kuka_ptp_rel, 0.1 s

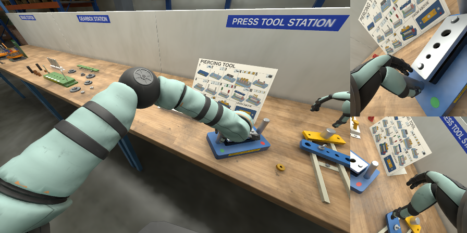R joints 66 87 -45 92 111 -74 30, 556 -390 223, 1 0 -100, 97 26 1, 64, tips 13 1 104, 20 77 105, 5 78 105. L joints 112 15 -105 82 93 -83 136, 519 -79 72, 1 1 -100, -98 -21 -1, 38, tips 13 -14 104, 20 -64 105, 5 -65 105. Torso joints 247. Base. Camera 140 19 518, 71 20 -68, 24 -97 -3

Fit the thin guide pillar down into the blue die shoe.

R: PTP_REL {A1 0.03, A2 -0.07, A3 -0.01, A4 -0.10, A5 0.00, A6 -0.04, A7 -0.03}
R: GRIP(64.6)
L: PTP_REL {A1 -0.15, A2 -0.06, A3 -0.04, A4 -0.19, A5 -0.13, A6 0.10, A7 -0.10}
L: GRIP(38.1)
